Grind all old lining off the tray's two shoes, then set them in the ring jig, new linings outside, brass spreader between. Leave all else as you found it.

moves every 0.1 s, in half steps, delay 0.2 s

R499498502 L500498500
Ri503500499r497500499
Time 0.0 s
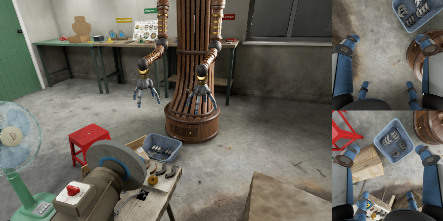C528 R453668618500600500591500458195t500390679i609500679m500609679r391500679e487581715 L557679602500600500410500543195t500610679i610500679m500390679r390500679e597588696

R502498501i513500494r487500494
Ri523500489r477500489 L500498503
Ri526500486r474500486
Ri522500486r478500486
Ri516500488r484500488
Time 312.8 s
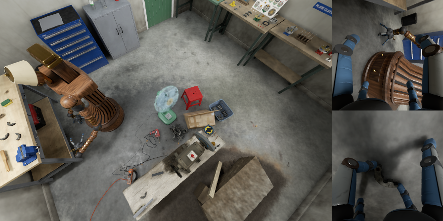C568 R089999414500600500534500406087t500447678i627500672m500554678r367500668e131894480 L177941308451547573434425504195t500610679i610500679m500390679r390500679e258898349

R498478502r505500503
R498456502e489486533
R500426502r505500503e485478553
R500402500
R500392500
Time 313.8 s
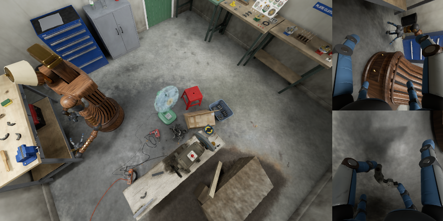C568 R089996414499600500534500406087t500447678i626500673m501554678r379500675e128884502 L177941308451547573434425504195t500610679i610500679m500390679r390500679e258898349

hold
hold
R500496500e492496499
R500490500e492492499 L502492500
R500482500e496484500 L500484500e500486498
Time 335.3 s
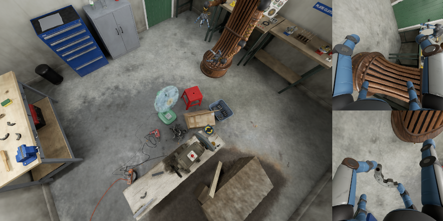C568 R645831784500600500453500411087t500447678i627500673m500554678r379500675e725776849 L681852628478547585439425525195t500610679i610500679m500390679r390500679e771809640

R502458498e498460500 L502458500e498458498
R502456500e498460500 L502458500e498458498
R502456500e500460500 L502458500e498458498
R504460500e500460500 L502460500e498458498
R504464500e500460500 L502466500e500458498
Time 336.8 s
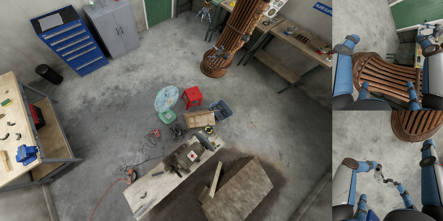C568 R643818786498600500454499411087t500447678i627500673m500554678r379500675e728757849 L681834628478547585439425525195t500610679i610500679m500390679r390500679e771791640

R475572538499500512500
R477568534499500512500
R486540523
hold
hold
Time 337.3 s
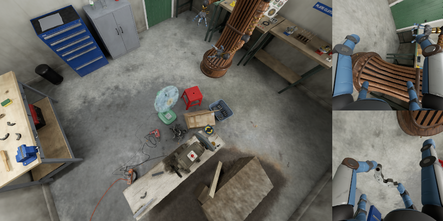C568 R636837796490600499454494411087t500447678i627500673m500554678r379500675e733757848 L681834628478547585439425525195t500610679i610500679m500390679r390500679e771791640

hold
hold
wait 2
R504496500
hold
hold
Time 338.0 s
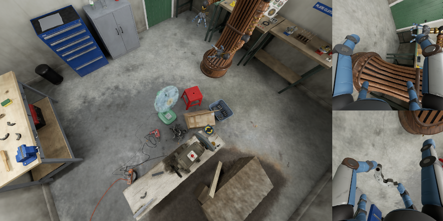C568 R636838796490599499454494411087t500447678i627500673m500554678r379500675e733756848 L681834628478547585439425525195t500610679i610500679m500390679r390500679e771791640

hold
hold
B500504500
B500508500
B500513500
B501518500
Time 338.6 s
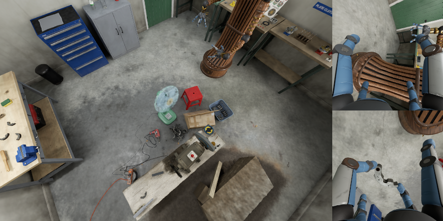C568 R637838795490599499454494411087t500447678i627500673m500554678r379500675e734756847 L681834627478547585439425526195t500610679i610500679m500390679r390500679e772791639

B501522500
B500526500
B500530501
B501534501
B501537500
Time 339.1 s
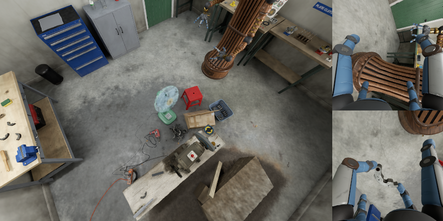C568 R644838784490599499454494411087t500447678i627500673m500554678r379500675e741756837 L689834616478547585439425525195t500610679i610500679m500390679r390500679e779791628

B500541500
B500545500
B501549501
B501552501
B501555501
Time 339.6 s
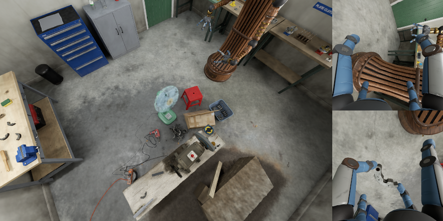C568 R658838766490599499454494411087t500447678i627500673m500554678r379500675e755756818 L703834598478547585439425525195t500610679i610500679m500390679r390500679e793791610

B501558500
B501561500
B501563500
B501565501
B501567501
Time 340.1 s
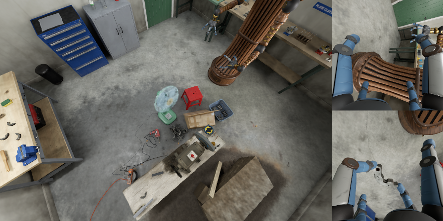C568 R676838739490599499454494411087t500447678i627500673m500554678r379500675e773756792 L722834571477547585439425525195t500610679i610500679m500390679r390500679e812791583

B501570501
B501571500
B501572501
B501573501
B501575501
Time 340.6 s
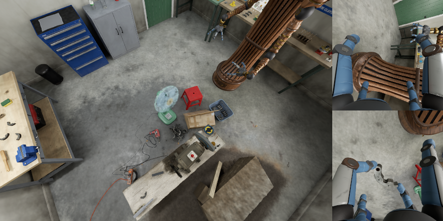C568 R698837708490599499455494411087t500447678i627500673m500554678r379500675e795756761 L744834540477547585438425525195t500610679i610500679m500390679r390500679e834791553

B501575500
B501575501
B501575501
B501576501
B501575500
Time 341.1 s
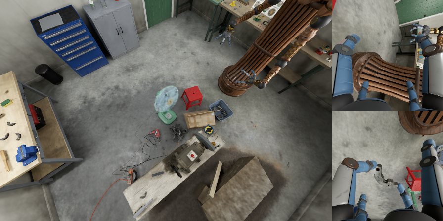C568 R722838674490599499455494411087t500447678i627500673m500554678r379500675e819756728 L769834507477547585438425525195t500610679i610500679m500390679r390500679e859791520

B501574500
B501573501
B501572501
B501571501
B502569500
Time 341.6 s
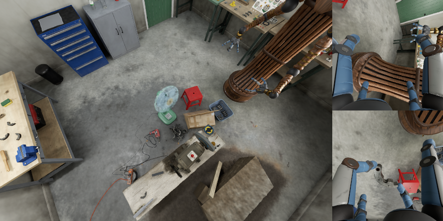C568 R746837641489599499455494411087t500447678i627500673m500554678r379500675e843756695 L793834474477547585438425525195t500610679i610500679m500390679r390500679e883791487

B501567500
B501565501
B501562501
B501559501
B501557500
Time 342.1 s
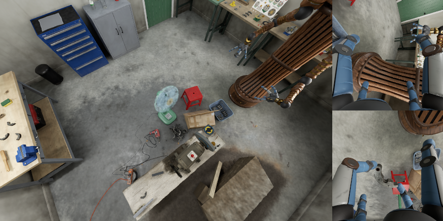C568 R768837612489599499455494411087t500447678i627500673m500554678r379500675e864756666 L815834444476547585438425524195t500610679i610500679m500390679r390500679e905791458

B501554500
B501551500
B500548501
B500544501
B501540500
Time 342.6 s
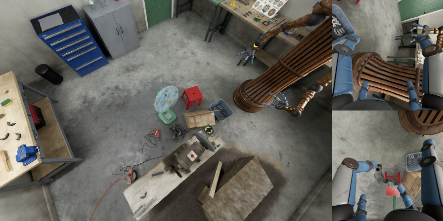C568 R785837588489599499455494411087t500447678i627500673m500554678r379500675e881756642 L832834421476547585438425524195t500610679i610500679m500390679r390500679e922791435

B501536500
B501533500
B500529501
B500524500
B500520500
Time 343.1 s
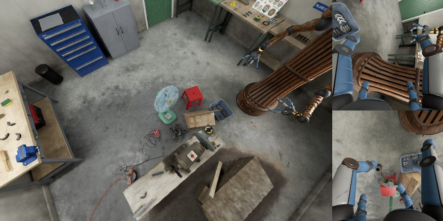C568 R796837573489599499455494411087t500447678i627500673m500554678r379500675e892756627 L844834405476547585438425524195t500610679i610500679m500390679r390500679e934791419

B500516500
B500511500
B500507500
B501503501
B504503503
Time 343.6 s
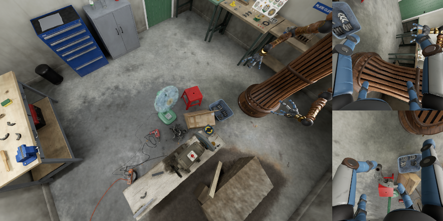C568 R801837566489599499455494411087t500447678i627500673m500554678r379500675e897756621 L849834399476547585438425524195t500610679i610500679m500390679r390500679e938791413

B510507506
B517512511
L503502494 B525517516
B532523521
B537527525
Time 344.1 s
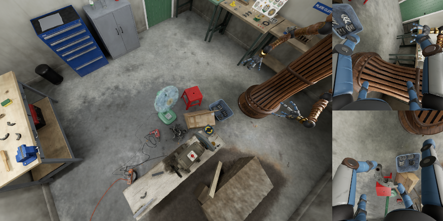C568 R796837555489599498458494409087t500447678i627500673m500554678r379500675e891756612 L850834390473548584438425523195t500610679i610500679m500390679r390500679e939791405

B542531528
B546534531
B550537533
B552538536
B555540537
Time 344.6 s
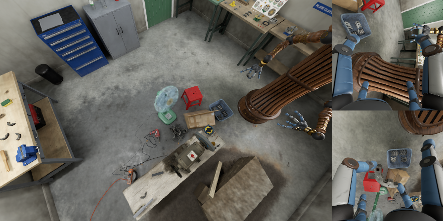C568 R784838512490599497469494405087t500447678i627500673m500554678r379500675e872756579 L855834353464547581435425515195t500610679i610500679m500390679r390500679e942791379

B556541538
B560542535
B562543529
B560543532
B553540538
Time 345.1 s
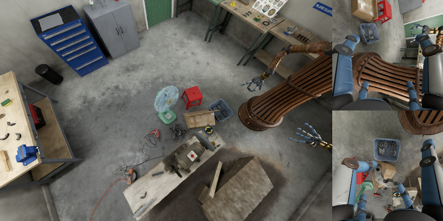C568 R776837458490599495482494402087t500447678i627500673m500554678r379500675e852757534 L868834310453547575434425507195t500610679i610500679m500390679r390500679e950791344

B545535537
B537530531
B532526526
B529522523
B525519520
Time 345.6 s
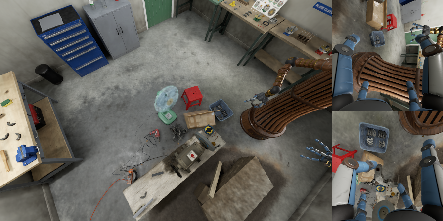C568 R774837409491599495494494400087t500447678i627500673m500554678r379500675e842756495 L883834273445548569434425499195t500610679i610500679m500390679r390500679e960792321

B521515515
B515510509
B507504504
hold
hold
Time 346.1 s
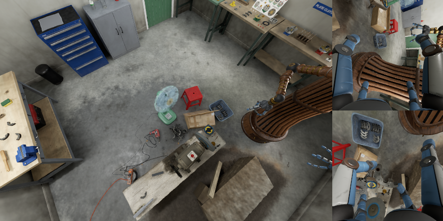C568 R776837388491599495499495400087t500447678i627500673m500554678r379500675e839756480 L891835258442547566434425495195t500610679i610500679m500390679r390500679e966792311

hold
hold
hold
hold
hold
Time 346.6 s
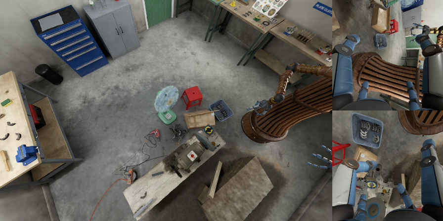C568 R775838389491599494499494400087t500447678i627500673m500554678r379500675e838756480 L890835259442547566434425495195t500610679i610500679m500390679r390500679e966791310

hold
B501499500
B504495501
B510489503
B517483504
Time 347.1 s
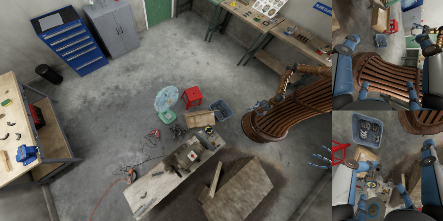C568 R775837389491599494499494400087t500447678i627500673m500554678r379500675e837756479 L890834259442547566434425495195t500610679i610500679m500390679r390500679e965791310

B524477505
B529471507
B534466508
B538462509
B541459510
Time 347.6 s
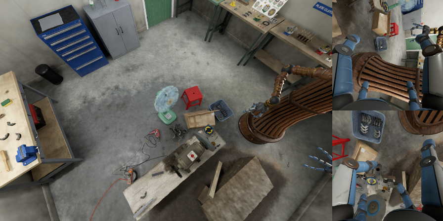C568 R756837380491599494501494400087t500447678i627500673m500554678r379500675e817756472 L875834252440547565434425493195t500610679i610500679m500390679r390500679e949791305

B544456511
B547453511
B549451512
B551449512
B557443514
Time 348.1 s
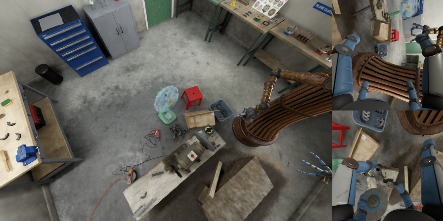C568 R724838362492600494505495400087t500447678i627500673m500554678r379500675e785756458 L847834239438548563433426491195t500610679i610500679m500390679r390500679e921791297

B556444515
B548452511
B542457506
B537455501
B535460505
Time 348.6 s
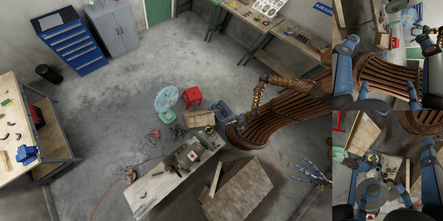C568 R695834341490599493510494401087t500447678i627500673m500554678r379500675e743756437 L825833225433546559436424488195t500610679i610500679m500390679r390500679e889791284

B533466508
B527475509
B521484508
B515490506
B510495504
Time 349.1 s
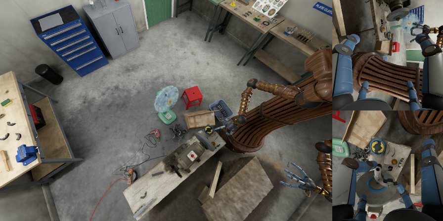C568 R669837329492599493512494401087t500447678i627500673m500554678r379500675e720756427 L800834216434547558435425487195t500610679i610500679m500390679r390500679e868792276

hold
hold
hold
hold
hold
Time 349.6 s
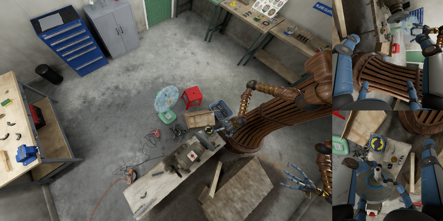C568 R667837326492599493513494401087t500447678i627500673m500554678r379500675e717756425 L799834214433547557435425486195t500610679i610500679m500390679r390500679e866792275

hold
R461498483504484498500e487536461
R423496465506470497500e456554430
R407496456508464495500e418534429
R407498458508464497500e395506439
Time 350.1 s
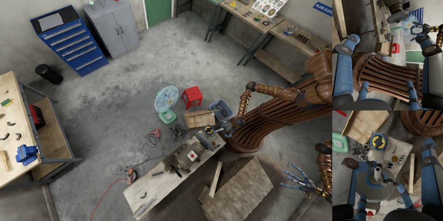C568 R658837322494600495523496403087t500447678i627500672m500554678r379500675e712762417 L799834213433547557435425486195t500610679i610500679m500390679r390500679e866791274

R407498458506464497500
R407498458506464497500
R407498458506464497500e399480433
R427514466504470496500e433494438
R456538478502482500500
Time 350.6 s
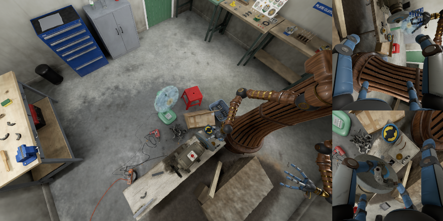C568 R633838311501600501555500416087t500447678i627500672m500554678r379500675e683760400 L799834213433547557435425486195t500610679i610500679m500390679r390500679e866792275

R479544488500494502500
R489532491
R492514495t500528491m500458482
hold
R500498502
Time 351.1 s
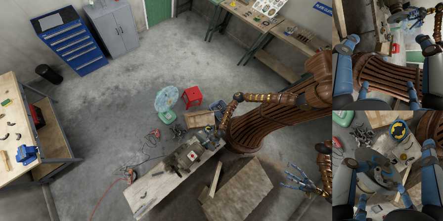C568 R625847306503600503561500421087t500447678i627500672m500554678r379500675e678762392 L799834213433547557435425486195t500610679i610500679m500390679r390500679e866791275

hold
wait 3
R504496500
hold
hold
hold
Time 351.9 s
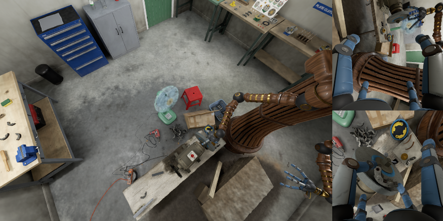C568 R625847306502600502561501421087t500447679i627500672m500554678r379500675e679762392 L799834213433547557435425486195t500610679i610500679m500390679r390500679e866791275

R502496502
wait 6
R500498500
R498498498
hold
hold
hold
hold
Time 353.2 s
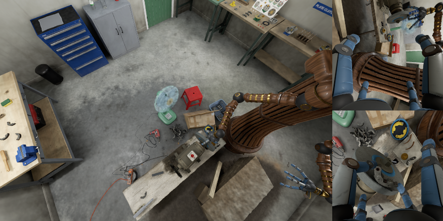C568 R625847306502600502561501421087t500447679i627500672m500554678r379500675e678762392 L799834213433547557435425486195t500610679i610500679m500390679r390500679e866791275

hold
hold
hold
R500496500
R500496498
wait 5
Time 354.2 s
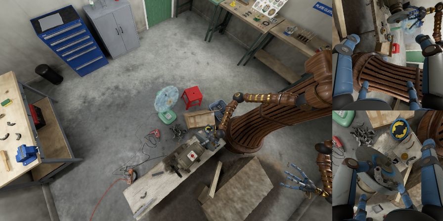C568 R624847306502600502561501421087t500447679i627500672m501554678r379500675e678762391 L799834213433547557435425486195t500610679i610500679m500390679r390500679e866791275

hold
hold
R500498500
hold
R500496500
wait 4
Rt500529489m497458482
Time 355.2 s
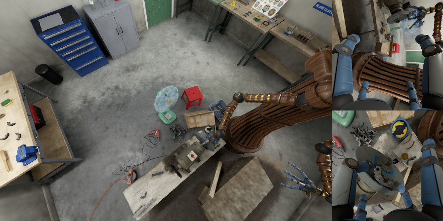C568 R624847306502600503561501421087t500447679i627500672m502554678r379500675e678762391 L799834213433547557435425486195t500610679i610500679m500390679r390500679e866791275

hold
hold
R500496498
R498496498
hold
Rm495458482
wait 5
R504496504
R509496507
R507496507
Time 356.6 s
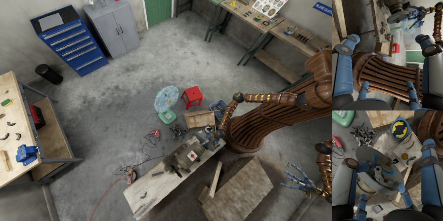C568 R624847306502600503561501421087t500447679i627500672m500554678r379500675e678762391 L799834213433547557435425486195t500610679i610500679m500390679r390500679e866791275

hold
R504496502m502458482
hold
hold
hold
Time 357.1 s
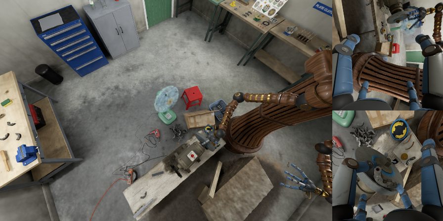C568 R625847306502600502561501421087t500447679i627500672m498554678r379500675e679762392 L799834213433547557435425486195t500610679i610500679m500390679r390500679e866791275

R501496506498484500500
R501496510498466498500
R495498510498460498500
R492498503496464498500
R496496500498478500500m502458482
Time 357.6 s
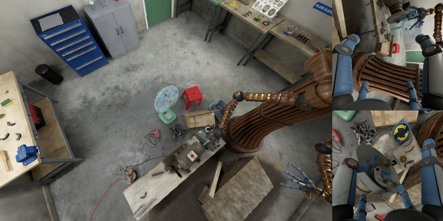C568 R624847308503600502576499435087t500447679i627500672m498554678r379500675e676758394 L799834213433547557435425486195t500610679i610500679m500390679r390500679e866791275

R500496500
hold
hold
hold
hold
hold
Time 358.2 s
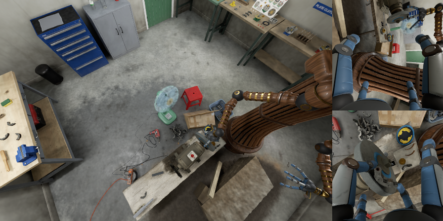C568 R624847308503600501582499442087t500447679i627500672m500554678r379500675e674756395 L799834213433547557435425486195t500610679i610500679m500390679r390500679e866791275

R500496498
R496498496
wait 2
R500496500498500500500
hold
Rm497458482
